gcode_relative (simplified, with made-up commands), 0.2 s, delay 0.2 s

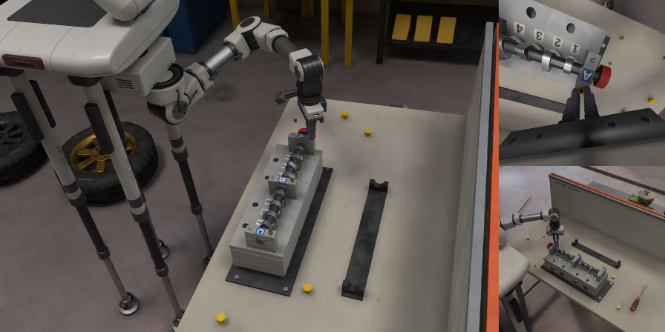R 673 53 1016, -1 0 -100, -53 85 0, 9. Base. Camera 1006 -1088 1997, -32 66 -68, 93 34 -11

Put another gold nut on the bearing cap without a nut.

G91 G1 X0.1 Y-0.5 Z0.0 A0.2 B-0.2 C-22.9 S0.0
